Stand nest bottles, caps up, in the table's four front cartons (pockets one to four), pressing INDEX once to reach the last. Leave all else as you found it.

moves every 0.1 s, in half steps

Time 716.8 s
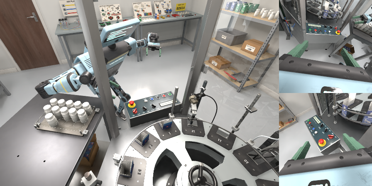C540 R458655437586552494493502400110e336648438 L530645552494546412401489502110e519658666

hold
R500496500 L500496500
R500486500e500492500 L500486500e501492498
R499474502e500482500 L500474500e501480498
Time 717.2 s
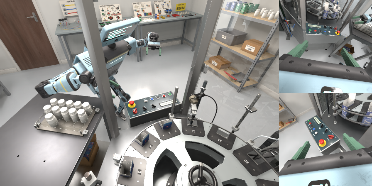C540 R458652437586551494493501400110e337647438 L530642552494546412401489502110e519657666

R499464502e500470500 L500466500e500468500
R500458500500500500500e500464500 L499458502e499458502
R500446500e502456499 L499446502e499448502
R500442500e502452499 L500442500499500498500e501444502
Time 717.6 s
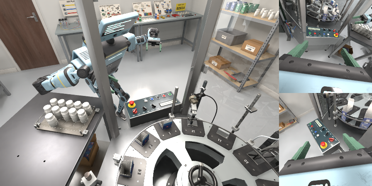C540 R457641438586551494493501400110e337639438 L530632552494546412401490502110e519647666

R500454500e500458500 L498454499e499452502
R500460500e500462500 L498460499e499458502
R500464500e499466502 L500464500e500464500
R500466500498500499500e498464501 L500466500e498464501
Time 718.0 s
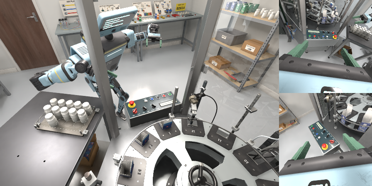C540 R457632438586551494493501400110e337630438 L530623552494546411400490502110e519638666

R500462500e497460503 L500462500e498458501
R500458500e498454501 L500458500e497452503
R500456500e498452501 L500458500e497452503
R500460500e497454503 L500460500e497452503
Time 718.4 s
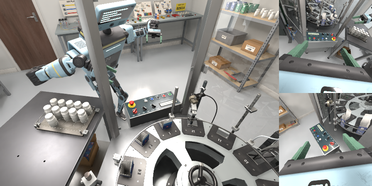C540 R457623438586551494493501400110e337620438 L530614552494546411400490502110e518627667

R500462500e495454503 L500460500e495454505
R500456500e495448505 L500456500e494448507
R500456500e495442505 L500456500e492442506
R500460500e492436506 L500458500e491438510
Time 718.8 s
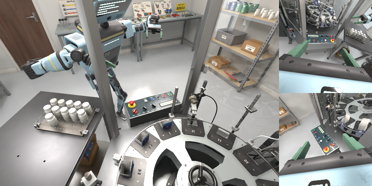C540 R457613438586551494493500400110e336608439 L530604552494546411400490502110e517615668

R500466500e491434508 L500466500e489438509
R500480500502500501500e491436508 L501478498e488444511
R501490498502500501500e494450507 L502490499501500502500e491458508
R501500498e499476502 L504500499
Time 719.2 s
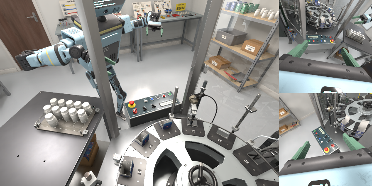C540 R458610437586551495493501400110e334595440 L530600552494546412401489502110e515603670

Re502496499 L502504499
R500498500500500500500
hold
hold
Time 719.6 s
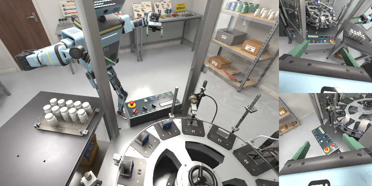C540 R458610437586551495493502400110e334594440 L530600552494546412401489502110e515603670

hold
B502502500
B505506499
B508510498
B511514498
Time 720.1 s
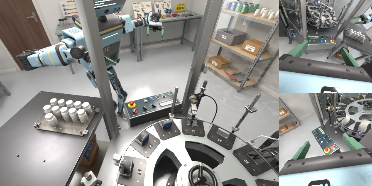C540 R460610438586551494492502400110e337594441 L533600552493546412401490502110e518603670

B514518497
B517521496
B519523496
L502500501 B521526496
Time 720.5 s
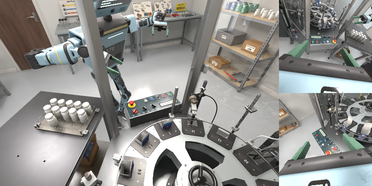C540 R470610440586551493491502400110e347594444 L544600554492546412401489503110e530603672

B523529495
B526531495
B527533495
B528535494
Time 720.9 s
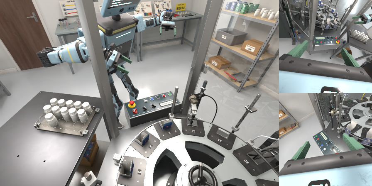C540 R485610443585551492490502401110e362594449 L561600556491546412401489504110e549603674

B529536494
B530537494
B530538494
B531538493
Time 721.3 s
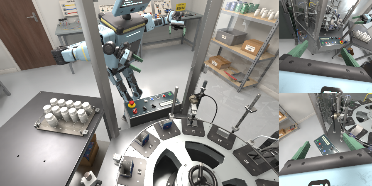C540 R503610446585551491488502401110e381594455 L582600557489546412401489506110e572603676

B531537494
B530536494
B528535494
B527534494
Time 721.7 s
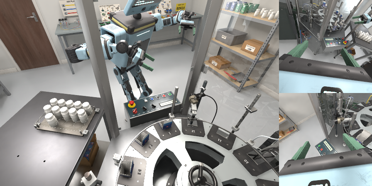C540 R522610449585551489486502401110e399594460 L602600559488546412401489508110e594603677

B526533495
B525531495
B523528495
B521525496
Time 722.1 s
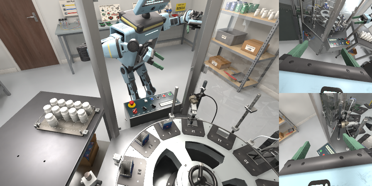C540 R537610452585551487484502401110e414594465 L620600560486546412401489510110e613603678

B518522496
B515519497
B513516497
B510512498
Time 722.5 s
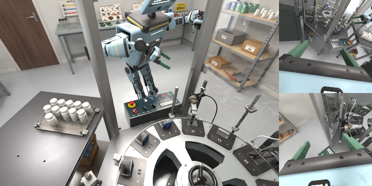C540 R547610453585551487483502401110e424594467 L630600560485546413401489511110e625603679

B507509499
B504505499
hold
hold
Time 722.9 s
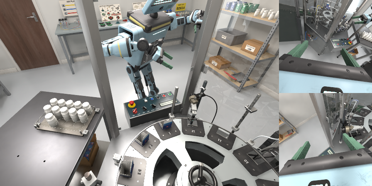C540 R550610453585551486483502401110e427594468 L634600560485546413401489511110e629603679

hold
hold
hold
hold
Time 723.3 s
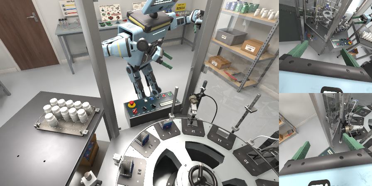C540 R550610453585551486483502401110e427594468 L633600560485546413401489511110e629603679

hold
hold
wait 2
R498500499499500502500
R497502497497500503500
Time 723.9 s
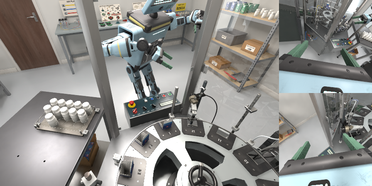C540 R549610453584552486483501401110e427594468 L633600560485546413401489511110e629603679

R495502495496500505500
R493502494496502507500
R491500493496502507500e501482502
R490500493495502509500e498478506
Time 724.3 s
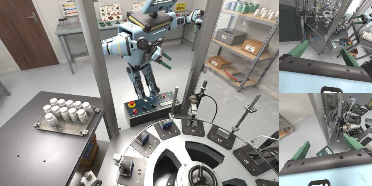C540 R548610451581556483482497402110e427592468 L633600560485546412401490511110e629603679

R486500490493502510500e498476506
R485504487493504510500e494480507
R481498486493506510500e498476508
R476500483492506512500e495478509
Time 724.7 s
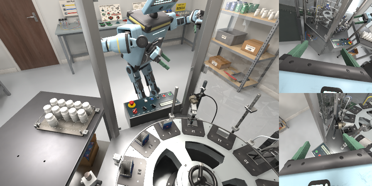C540 R544610448576561478479490403110e426587469 L633600560485546413401489511110e629603679

R471498479492506514500e490476512
R465496476492508514500e489472516
R462496474492512514500
R456498473494512515500
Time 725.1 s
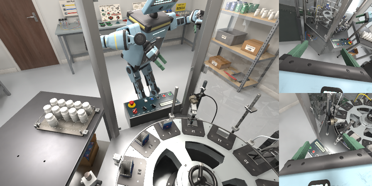C540 R536610443567567469474482405110e424582472 L633600560485546413401489511110e629603679

R450494471494514515500e481482522
R444492469494516513500e478486525
R438494470494516513500e475484530
R432494470494518513500e474488532
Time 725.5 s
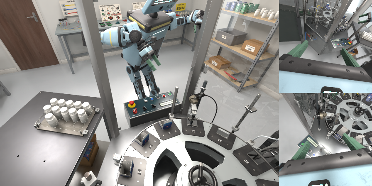C540 R523608436556572458465474410110e419578478 L633600560485546413401489511110e629603679

R429492471497520512500e474492534
R426494475499520510500e473498536
R421496477499520510500e471502537
R418498481500520508500e470506539
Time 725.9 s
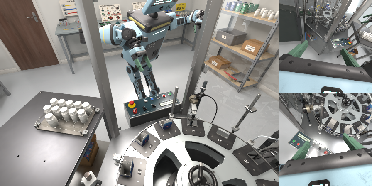C540 R506607431543575450454471416110e413577487 L633600560485546413401490511110e629603679

R420502483502522507500e470512539
R420506488505522505500e473518538
R421508492505520504500e473522538
R422512496508520502500e473526538
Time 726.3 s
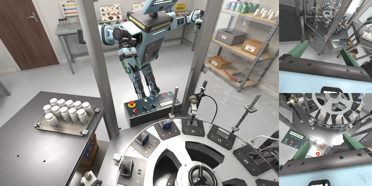C540 R488608429533578446442472424110e406580496 L633600560485546413401490511110e629603679

R427518500508520500500e477530535
R434522504509518498500e477536535
R440524508511516497500e480538532
R443528511511514497500e485536529
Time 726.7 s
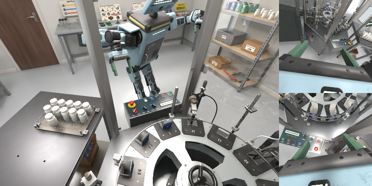C540 R474614430527581449432479430110e401588504 L633600560485546413401489511110e629603679

R451530511511512497500e486540527
R459530513512512495500e489540524
R465532513512510495500e493540519
R471532515510508495500e494538519
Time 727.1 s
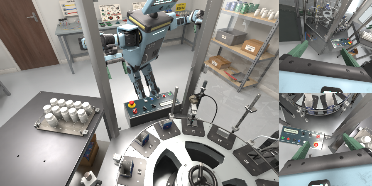C540 R465620433527584454426487434110e399597510 L633600560485546413401489511110e629603679

R477530514510506495500e495536517
R482528513510506495500e499534512
R487524511510506495500e500530508
R489524509507504496500e499526510
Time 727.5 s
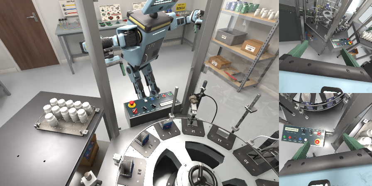C540 R461627436529586459422496437110e398605513 L633600560485546413401489511110e629603679

R493520509505502495500e499522510
R495516509505502497500e500518506
R496512507505502497500e501514504
R497506503e502510501
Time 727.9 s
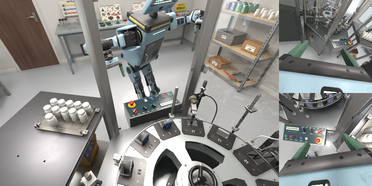C540 R460630437530587461421500438110e398609515 L633600560485546413401489511110e629603679

hold
R500502500
hold
hold
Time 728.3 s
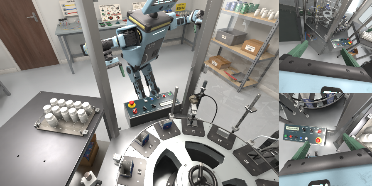C540 R460630437530587461422500438110e398610515 L633600560485546413401489511110e629603679

R477508487500500500493
R452518472500500500483
R431528459e499510512
R416532453500500500489e500512508
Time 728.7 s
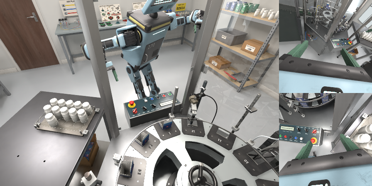C540 R448635430531587461422500438086e398611517 L633600560485546413401489511110e629603679

R410534449e502512499
R410534449500500500489e502506492
R413534448e504504487
R413534448498500499490e507506477
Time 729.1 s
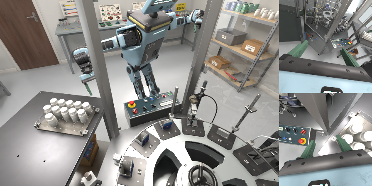C540 R429642419531587462422501438064e398612515 L633600560485546413401489511110e629603679

R414534451e508504471
R418528454499500502495e509498467
R436526463499500502500e509498467
R456518473e507498475
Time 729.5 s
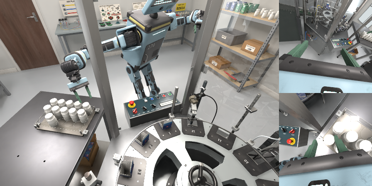C540 R413649410532587462422501437056e400613508 L633600560485546413401489511110e629604679

R479506486e504498487
R493502496
R500500500
hold
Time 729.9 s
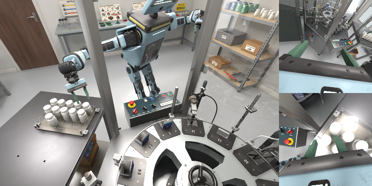C540 R411649409531587461422500437056e401612506 L633600560485546413401489511110e629603679

hold
R502518501
R506536502
R504538501
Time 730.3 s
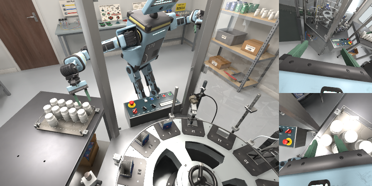C540 R412654409531587461422500437056e401613507 L633600560485546413401489511110e629603679

R500532500
R499518502
hold
R500500500
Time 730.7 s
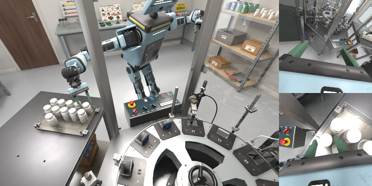C540 R412657409531587461422500437056e401614508 L633600560485546413401489511110e629603679

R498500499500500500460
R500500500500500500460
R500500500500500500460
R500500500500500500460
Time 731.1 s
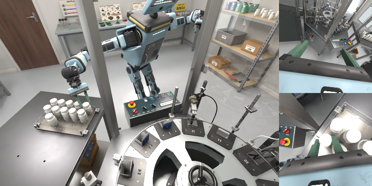C540 R411657409531587461422500438040e401614507 L633600560485546413401489511110e629603679

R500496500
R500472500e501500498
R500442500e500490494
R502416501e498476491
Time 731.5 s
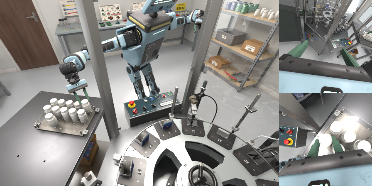C540 R411649409531587461422500438041e401613507 L633600560485546413401490511110e629603679

R510404503e498470491
R538416513500496500500e498480501
R568442526500494500500e495490509
R588474535500494500500e494504521
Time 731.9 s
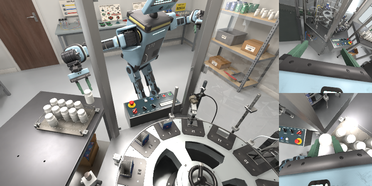C540 R422633413532587462424499436040e400609507 L633600560485546413401489511110e629603679

R597496540501492498500e494506519
R601506541501492498500e495506517
R603508540501490498500e497504510
R604510536501488498500e501502498
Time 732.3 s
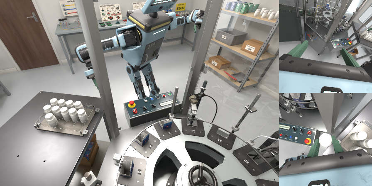C540 R444634422534587464428500431040e399610511 L633600560485546413401489511110e629603679

R608510531501486498500e507502481
R610508521501482498500e512496464
R611510511500478500500e516494452
R610508500501476498500
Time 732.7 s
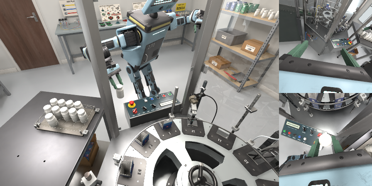C540 R468636426539587469439500421040e401609504 L633600560485546413401490511110e629603679

R609514492501472498500
R607510483499468498500
R605512474498466499500
R602514465500464500500
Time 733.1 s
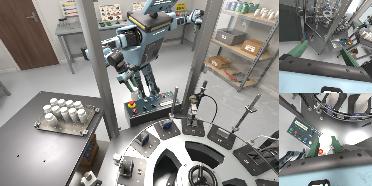C540 R492638421546586480460500408040e409604487 L633600560485546413401489511110e629603679

R596518455500464500500
R586520446498464499500
R578522439498462499500
R567524432500464500500
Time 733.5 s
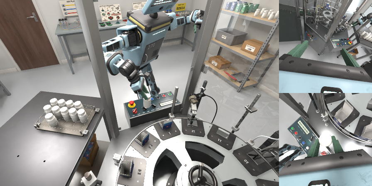C540 R511643409550586495488500401040e426598468 L633600560485546413401489511110e629603679

R558524429500468500500e595478436
R542520439498474499500
R525512455498482501500
R509510477499492502500
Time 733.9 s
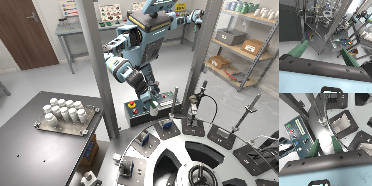C540 R519647397550587504506501400040e444595457 L633600560485546413401489511110e629603679

hold
hold
hold
hold
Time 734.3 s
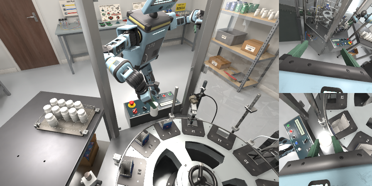C540 R519647397550587503506500400040e445595457 L633600560485546413401489511110e629603679

R524506490496500499500
R545512480492500498500
R556516470490500497500
R553516461488500497500
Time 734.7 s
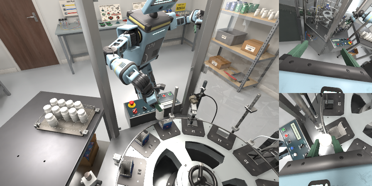C540 R529650392551586498506495400040e452596454 L633600560485546413401489511110e629603679

R540514455488500499500
R527512456490500499500
R516522467494500500500
R507534481
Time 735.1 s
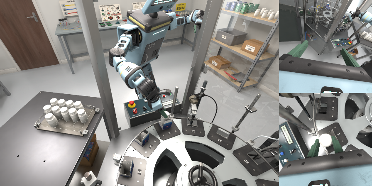C540 R534654383551586494506489401040e463598451 L633600560485546413401489511110e629603679

R503538490499502502500
R501542496501502502500
R502546499503500503500
R501548498
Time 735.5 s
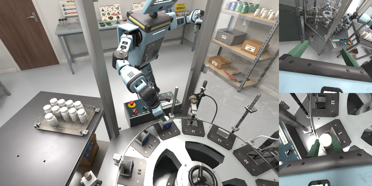C540 R534664382550587495506490401040e468602451 L633600560485546413401489511110e629603679

R501546498504500501500e521514498
R501540498e521512498
R501520498501500502500e515510500
R500504500
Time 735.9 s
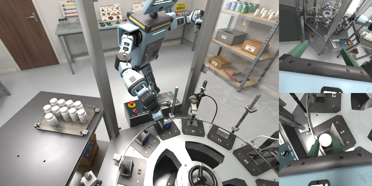C540 R535670382549587496506492400040e472605450 L633600560485546413401490511110e629603679

hold
hold
hold
R500500500500500500510
R500500500500500500504
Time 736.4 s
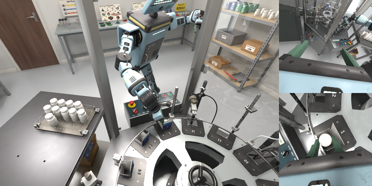C540 R535671382549587496506492400048e472605450 L633600560485546413401489511110e629603679

hold
hold
R499496502 L498504499500502500495
R503474505501500496500 L490524497503508497500e504512495
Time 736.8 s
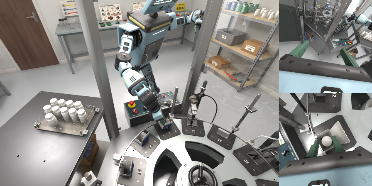C540 R535670383549587496506492400044e471605450 L633601560484547413401490513105e629604679

R502448513504500495500 L482546497508516494490e509534484
R493432533507500498500 L474568495510524493500e513550477
R478426554508500500500 L469584493511530491491e512554472
R459436569510504501500 L467594493513532491500
